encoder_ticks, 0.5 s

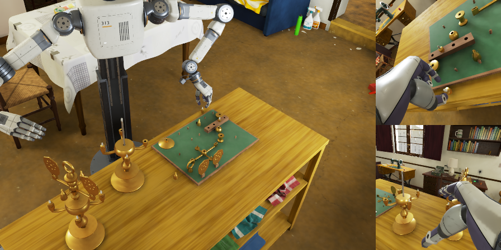R joints 31 63 -13 69 129 -77 -40, 550 -426 1178, 2 69 -72, 79 44 44, 96, tips 15 -12 123, 21 106 124, 4 106 125, -13 107 122, -28 104 102. L joints 47 84 -113 129 -6 -66 128, 288 403 884, 0 0 -100, -80 -60 0, 16, tips 15 -25 124, 15 -68 125, 7 -44 75, -10 -40 66, -21 -39 59. Torso joints 844. Base. Camera 1721 -324 2156, -68 31 -66, 38 93 4
2406,2766,1898,2835,3515,1177,1592,96,15,-12,123,21,106,124,4,106,125,-13,107,122,-28,104,102,2585,3009,761,3517,1977,1300,3507,16,15,-25,124,15,-68,125,7,-44,75,-10,-40,66,-21,-39,59,844,0,0,2048

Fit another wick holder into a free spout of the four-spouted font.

2407,2766,1898,2835,3515,1177,1593,96,15,-12,123,21,106,124,4,106,125,-13,107,122,-28,104,102,2603,2953,698,3457,1946,1303,3566,16,15,-25,124,15,-68,125,7,-44,75,-10,-40,65,-21,-39,59,843,0,0,2048
